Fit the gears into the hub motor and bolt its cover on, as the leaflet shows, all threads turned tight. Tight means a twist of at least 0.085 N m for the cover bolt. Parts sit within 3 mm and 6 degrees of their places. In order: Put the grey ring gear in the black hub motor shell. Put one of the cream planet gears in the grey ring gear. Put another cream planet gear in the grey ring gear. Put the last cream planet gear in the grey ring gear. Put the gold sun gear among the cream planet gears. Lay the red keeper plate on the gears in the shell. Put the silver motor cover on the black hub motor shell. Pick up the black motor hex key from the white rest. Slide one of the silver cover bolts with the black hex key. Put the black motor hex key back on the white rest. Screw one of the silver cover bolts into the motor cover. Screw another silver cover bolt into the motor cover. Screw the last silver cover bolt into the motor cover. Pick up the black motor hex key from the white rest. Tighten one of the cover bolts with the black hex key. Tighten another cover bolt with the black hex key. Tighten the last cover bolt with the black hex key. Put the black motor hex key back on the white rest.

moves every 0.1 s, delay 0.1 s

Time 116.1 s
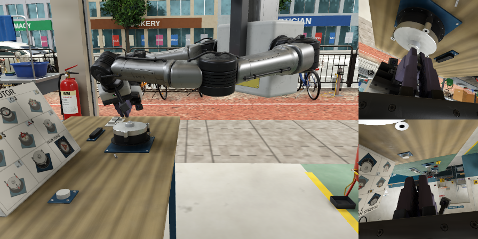C516 R449561482490564424599500487011e447523598 L449555479507582557404522481008e524520430

hold
hold
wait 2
R502494509500499500500
R503487521502499500540
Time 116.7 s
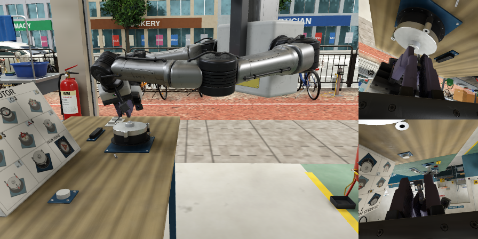C516 R450561482490564424599500487020e447523598 L449555479507582557404522481008e524520430

R503485536505498499500
R504487547510496499500
R504497555516493499500 L499502501498496500500
R504507558520491498500 L499504503495491500500
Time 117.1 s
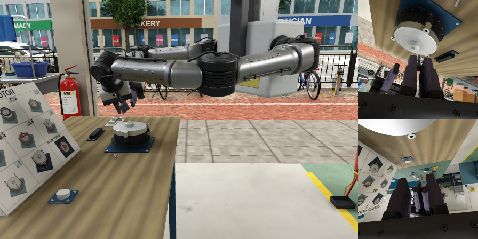C516 R451555499493572431600501491031e450516610 L449555479507582556404522480008e524520430

R503513557522490498500 L499507506490485500500e503488494
R503514551521491500500 L498509508486480500500e500484497
R502511538516493500500 L498511509484476498500e499483501
R501508524510495500500 L498512510483474497500
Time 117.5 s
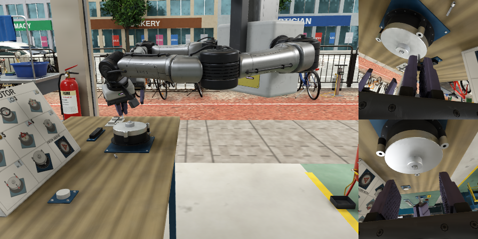C516 R452559522502589455600500505060e455511623 L449559482495591542413517454008e525516428

R500505511505498500500 L499512510483473495500
L500511510484473493500
R500500500501500500500 L500510510485473492500
L501510509486475491500
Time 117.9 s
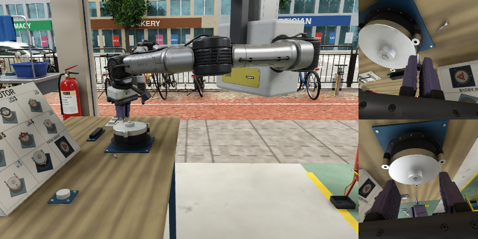C516 R452561526503592461600500507060e456511626 L448564486492598515440507420008e521509434

L501511507489480492500e489493525
Re500500499 L501512505493487495500
L501507503497494497500
L500502501500498499500
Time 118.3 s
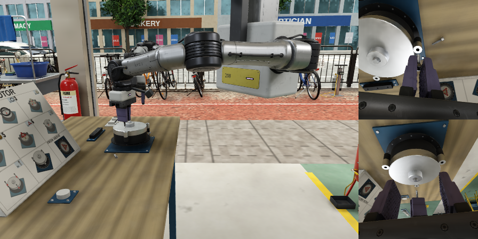C516 R452561526503592461600500508060e456511625 L449569489499600500463500407008e516507444

hold
R500500500
hold
hold
L501501500
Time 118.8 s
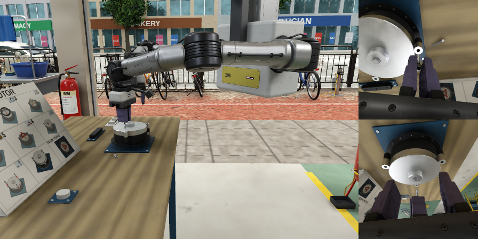C516 R452561526503592461600500508060e456511625 L449569489500600500463500407008e516507445

L501503499
L501505499
L500506500
L500506500
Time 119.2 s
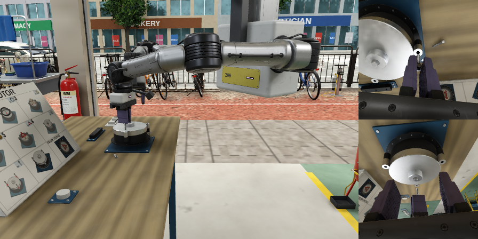C516 R452561526503592461600500507060e456511625 L449570489500600500463500407008e516508444

L500504500
L500503500
L500503500
L500503500
